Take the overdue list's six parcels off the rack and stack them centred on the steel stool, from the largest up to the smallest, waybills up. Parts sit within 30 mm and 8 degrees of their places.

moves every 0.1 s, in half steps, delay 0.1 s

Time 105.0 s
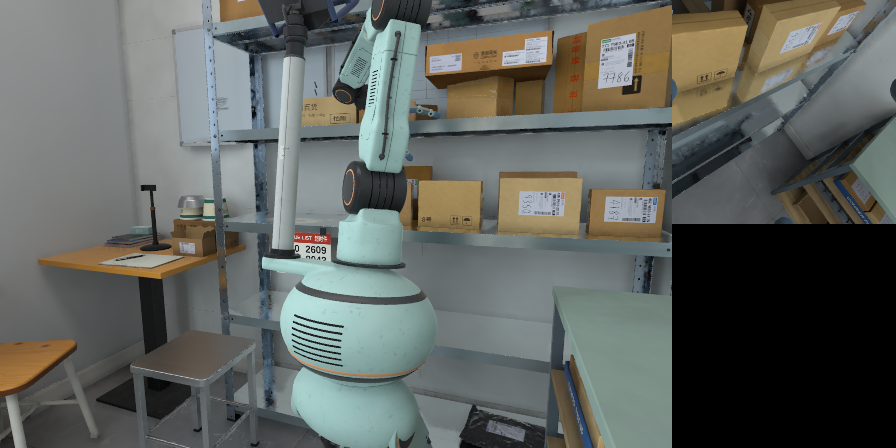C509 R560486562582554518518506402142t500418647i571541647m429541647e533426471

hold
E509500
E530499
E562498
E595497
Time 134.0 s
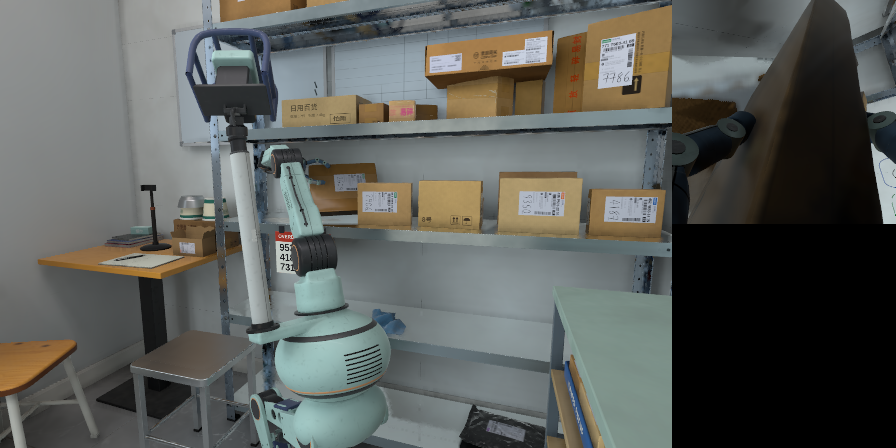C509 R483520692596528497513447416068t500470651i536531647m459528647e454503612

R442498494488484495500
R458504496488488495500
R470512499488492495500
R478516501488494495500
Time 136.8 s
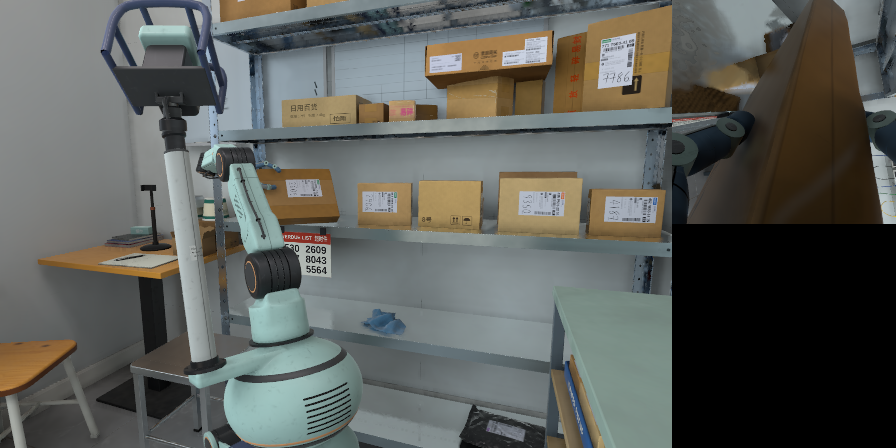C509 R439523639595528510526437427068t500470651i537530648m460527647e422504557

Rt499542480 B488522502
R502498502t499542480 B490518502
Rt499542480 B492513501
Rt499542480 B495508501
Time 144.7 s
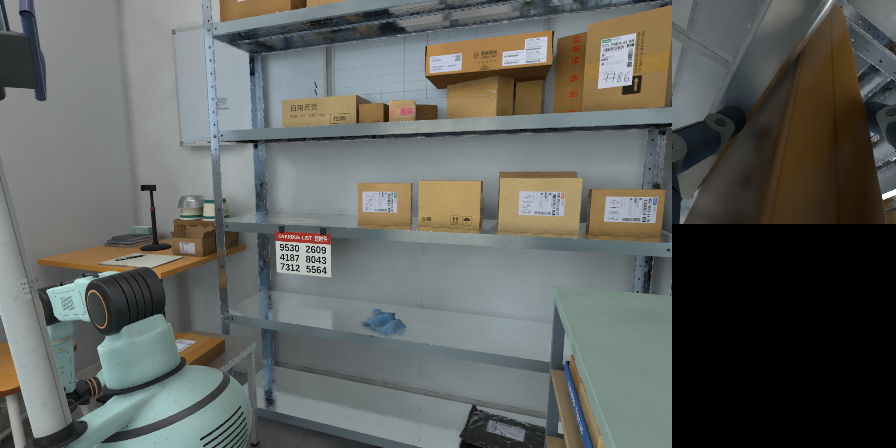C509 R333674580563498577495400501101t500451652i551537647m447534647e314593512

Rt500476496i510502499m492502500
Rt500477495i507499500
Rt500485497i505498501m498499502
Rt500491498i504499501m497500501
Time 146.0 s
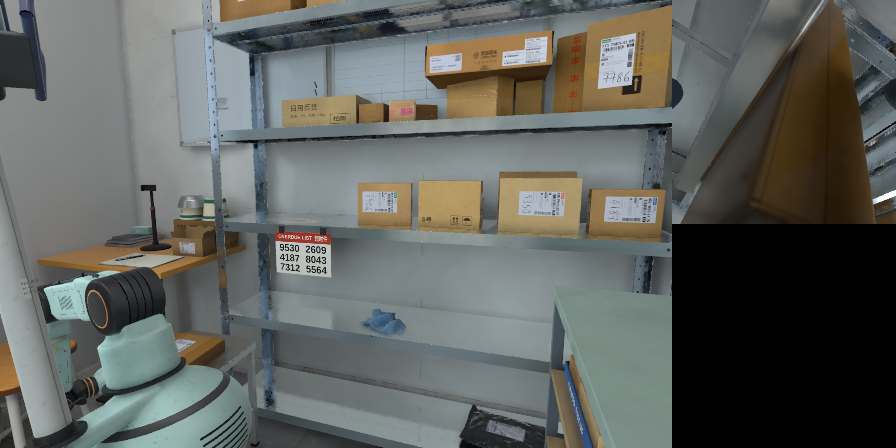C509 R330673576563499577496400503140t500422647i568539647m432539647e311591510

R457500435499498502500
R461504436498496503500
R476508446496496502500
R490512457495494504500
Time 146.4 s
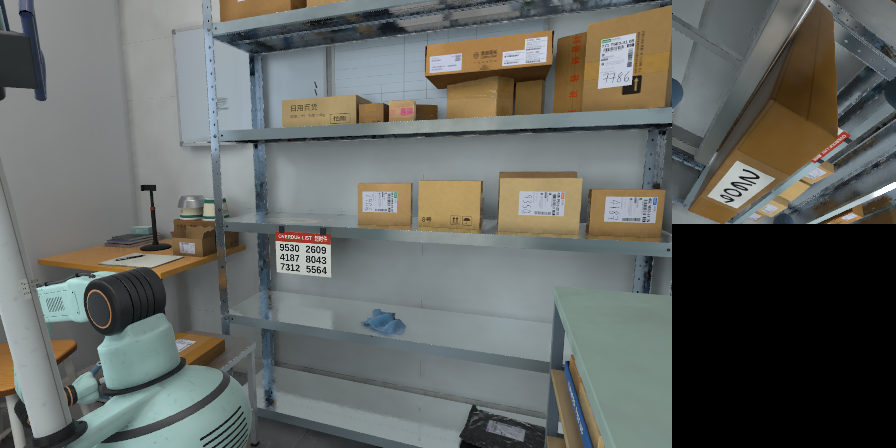C509 R322674563561502579497400504140t500422647i568539647m432539647e306590501

R508518462491488506500
R524524463488484511500
R542532463484480513500
R556538463481476514500
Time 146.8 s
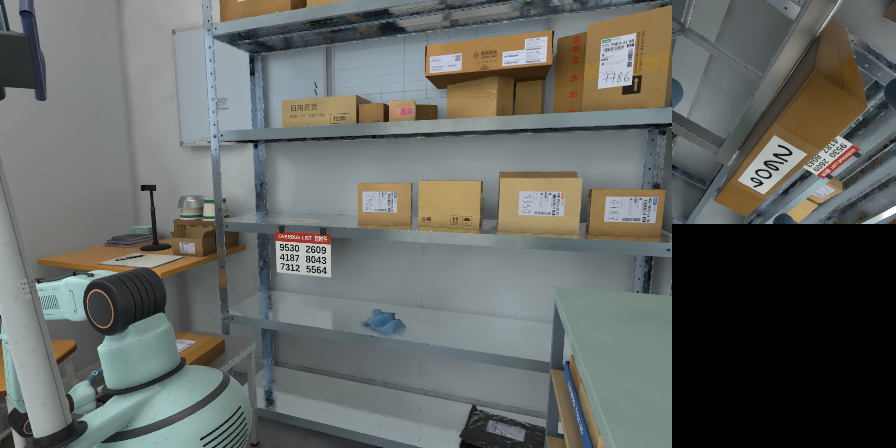C509 R326680555551513585504401512140t500422647i568539647m432539647e303585497

R559538469480476513500
R554532480481480514500
R543522497486486510500
R531512511492492504500
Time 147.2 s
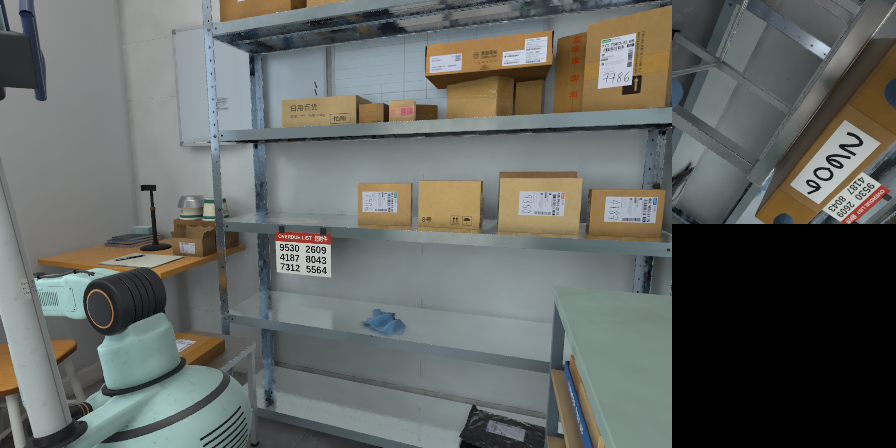C509 R337687551536528589510404526140t500422647i568539647m432539647e304583500

R522502522496496502500
R517492533
R515486539
R516484544
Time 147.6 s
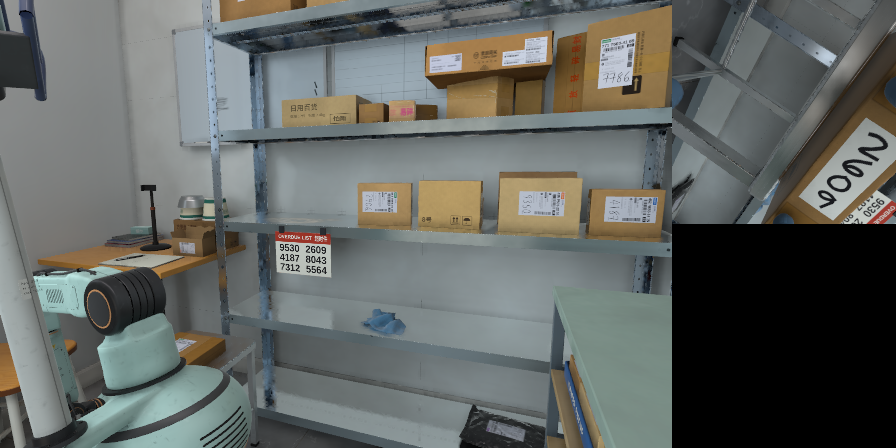C509 R341686556534530589511405528140t500422647i568538647m432538647e307581506

R517486547
R517488550i499501500m500501499
R518488548
R517488550m501502499
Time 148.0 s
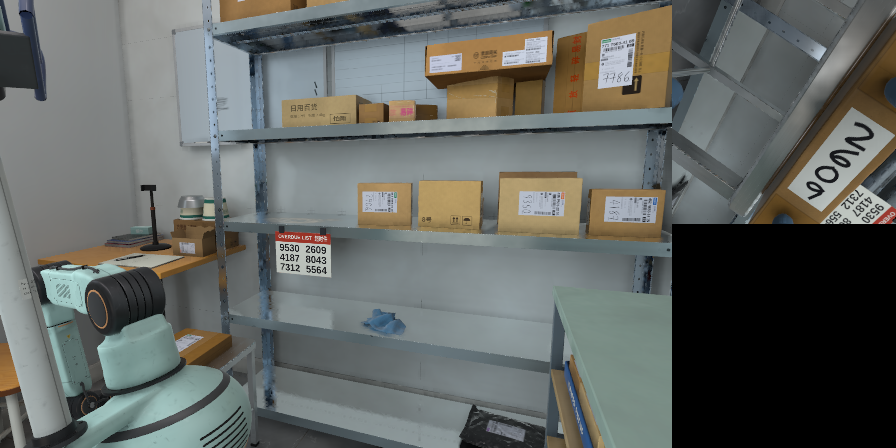C509 R345683566534530589511404528140t500422647i568539647m432538646e312578514

R518488548i499501500
R518490548i499501500m501501500
R516494542
R511496534500500500500
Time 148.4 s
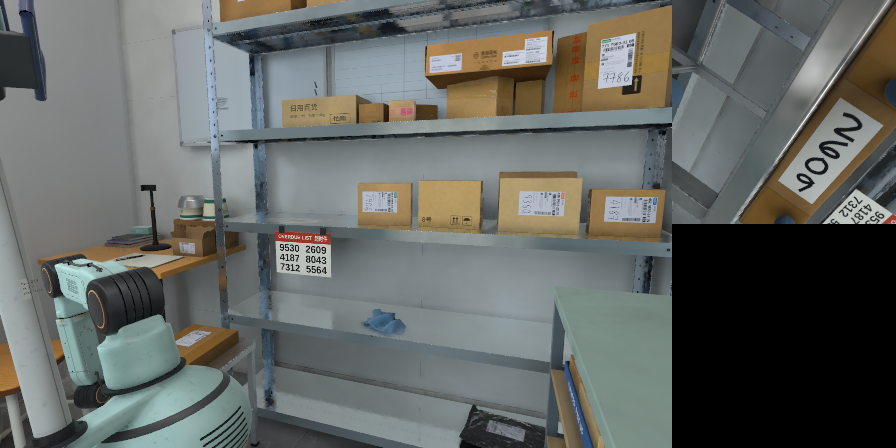C509 R348681576534530589511404528140t500422647i568539647m432539646e318576520

R507496522
Rm500501501
hold
Ri499500500
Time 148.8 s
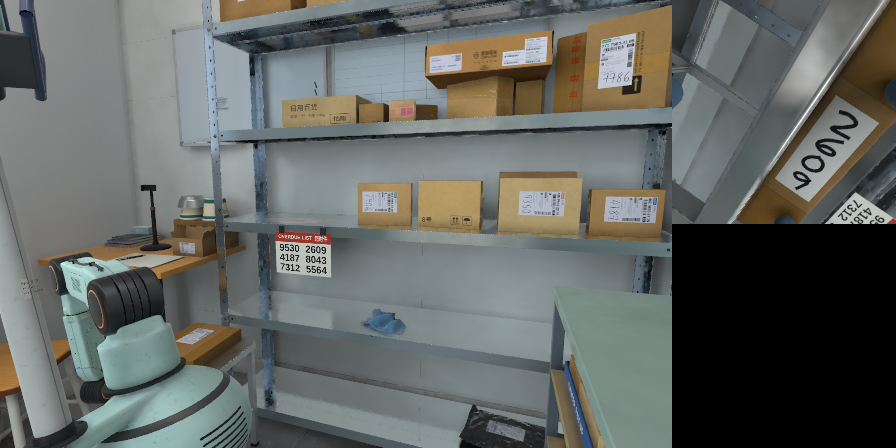C509 R349681578534529589511404527141t500422647i567540647m432540647e319575522

Rt500497500i503502500m498502501
R497500491t500496500m497502500
R491500477i503501500m498501500
R485494468502500501500i501500500
R479488462503502502500
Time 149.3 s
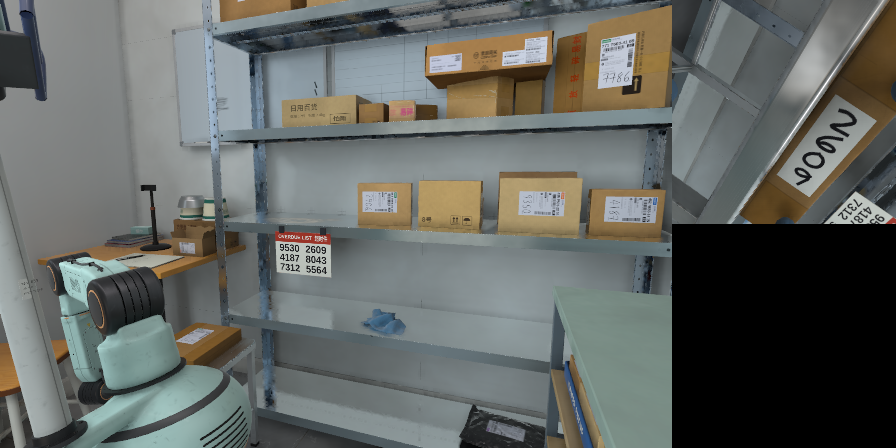C509 R348680575534529589511404527142t500418647i571541646m429542647e317575519

R472476462507504504500
R465460462513506506500
R458436470519512510500
R446410476523516515500
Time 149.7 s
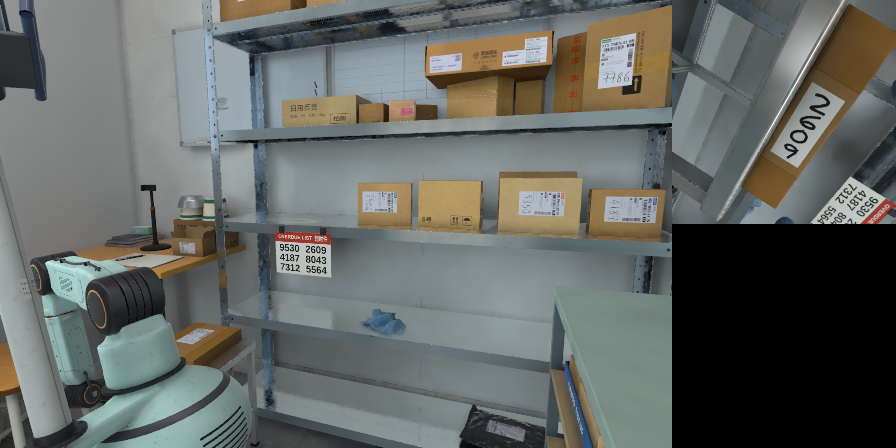C509 R341673568536524590515403520142t500418647i571541646m429541647e310570511

R442392483524518518500
R440384489522518517500
R444382494522520517500
R445380497521520519500
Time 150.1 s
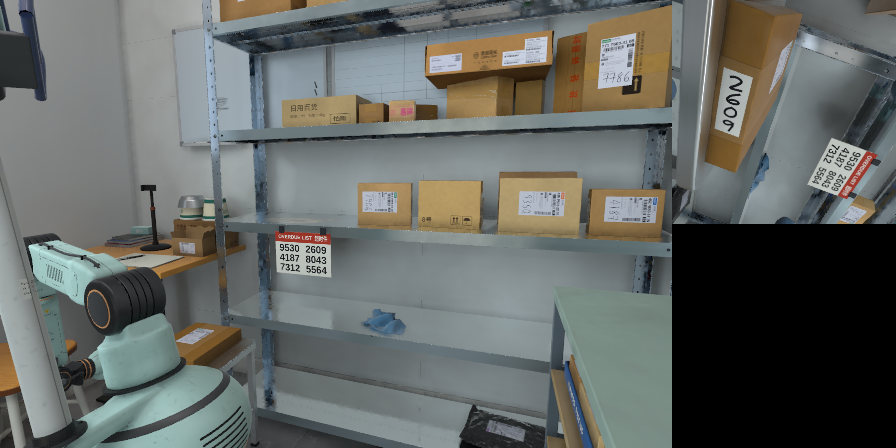C509 R329650565545514588529404501142t500418647i571541646m429541647e308552503

R448382495518518519500
R451378494517516518500
R456378495517516518500
R457376493516516520500
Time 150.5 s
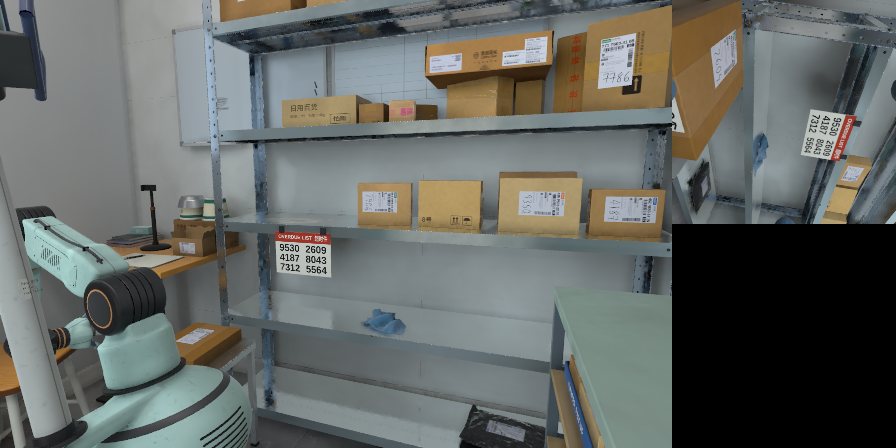C509 R318624564555510583541410484142t500418647i571541646m429541647e311534496

R461374491516514520500
R464376488515512517500
R467376488514512519500
R468372486516512520500
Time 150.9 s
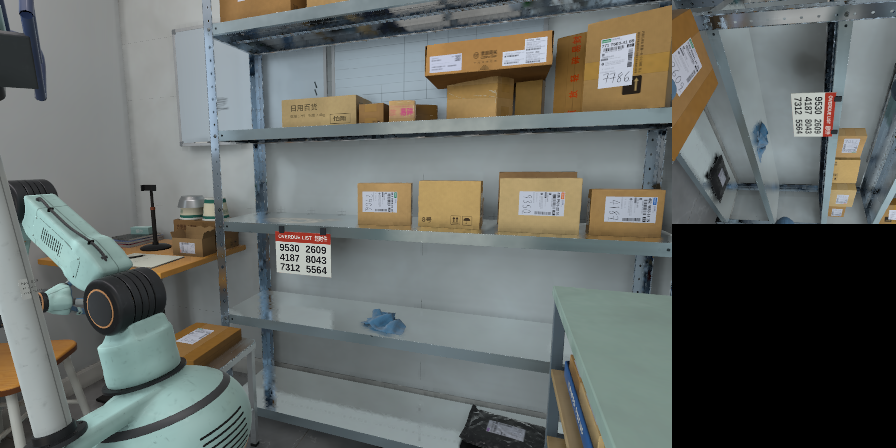C509 R310597562561510578551420470142t500418647i571541646m429541647e318518490

R474374485516510520500
R477372485514508519500
R482372483515508517500
R486372481515506517500
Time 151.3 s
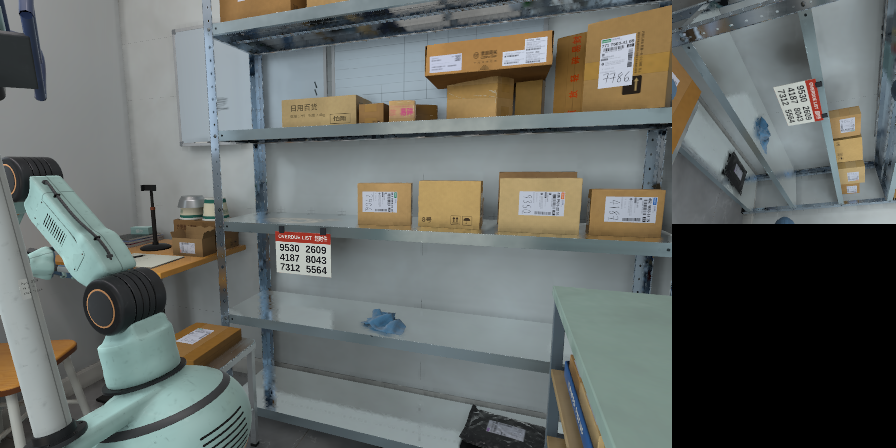C509 R304569558565511575560432458142t500418647i571541646m429541647e327506484

R489374481515504517500
R492372480517504518500
R497372483519504518500
R501370484521504516500
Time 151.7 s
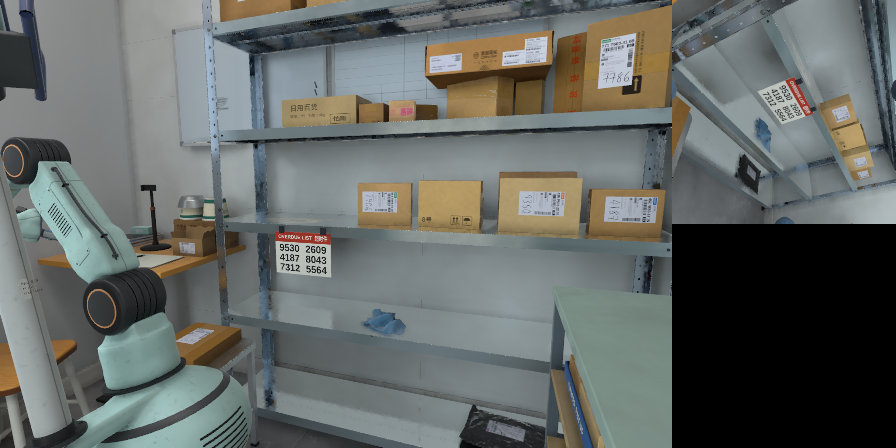C509 R302541554566512574567446448142t500418647i571541646m429541647e336497479

R504376486520504513500
R508386491518504509500
R508412498514504504500
R505446503508502498500
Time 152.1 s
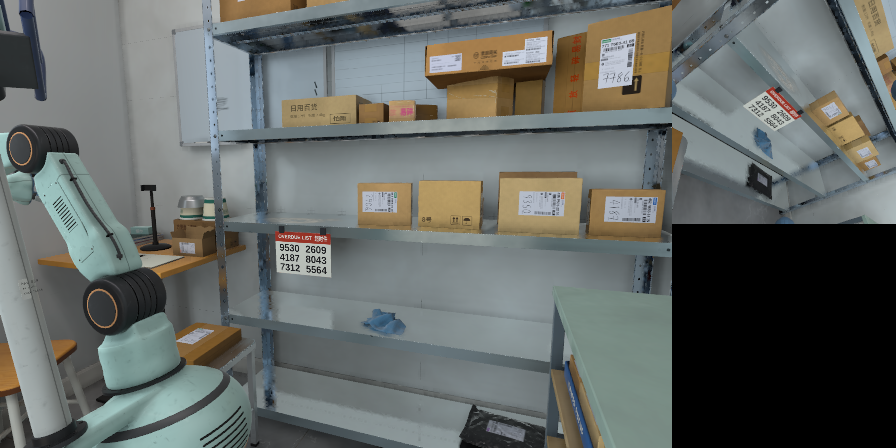C509 R303515552568508573570460440142t500418647i571541646m429541647e341493476

R501474506
R501492503502500497500
hold
hold
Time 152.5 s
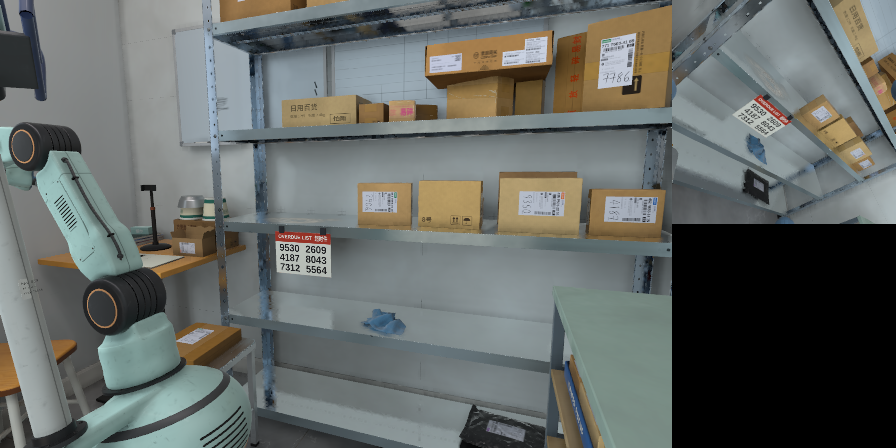C509 R304510552568505573569461439142t500418647i571541646m429541647e342493477

hold
B500499499
B499497497
R499500502 B497494494
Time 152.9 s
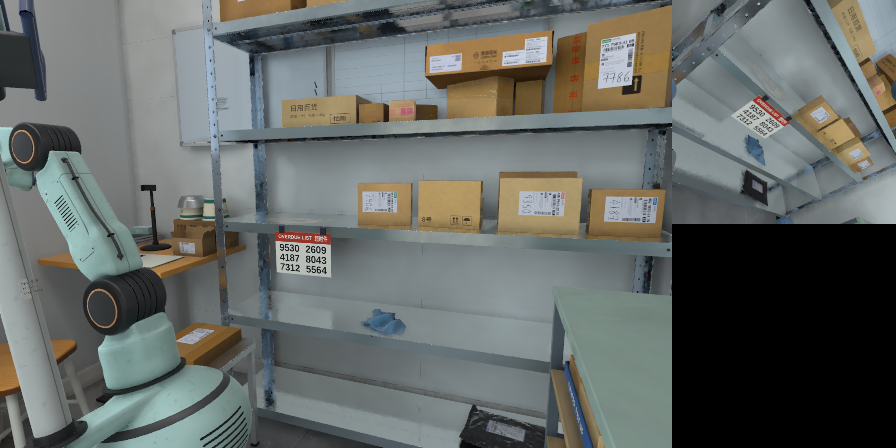C509 R304510553568505573568461438142t500418647i571541646m429541647e342493477

B496492492
B495490489
B494487486
B493484484
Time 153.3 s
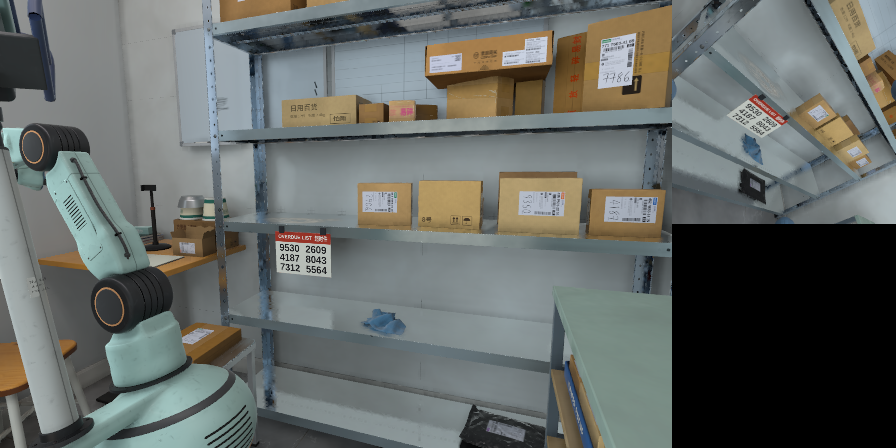C509 R311510558571505571566461436142t500418647i571541646m429541647e346493481

B492482482
B490480479
B489478477
B488476474
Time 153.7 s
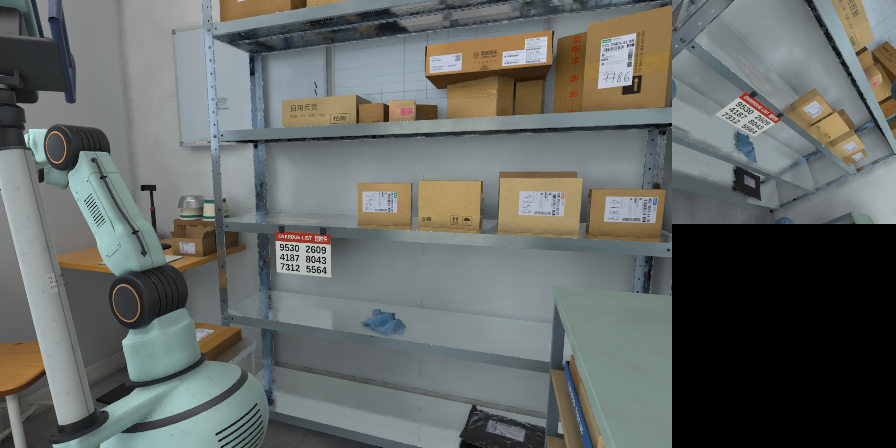C509 R324510568575505566562461432142t500418647i571541646m429541647e355493489

R502500501 B488474472
B487472471
B486470469
B484468467
